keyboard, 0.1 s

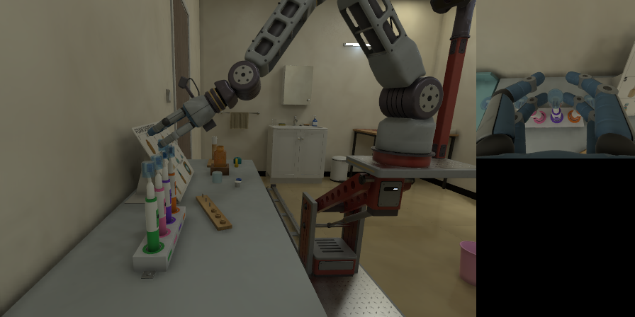R -194 81 634, -84 55 -4, -5 0 100, 31, tips 19 -24 147, 18 23 146, -18 18 145, -18 -19 145. Camera 347, 0 21 98, 100 -2 0

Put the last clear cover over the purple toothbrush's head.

> f4
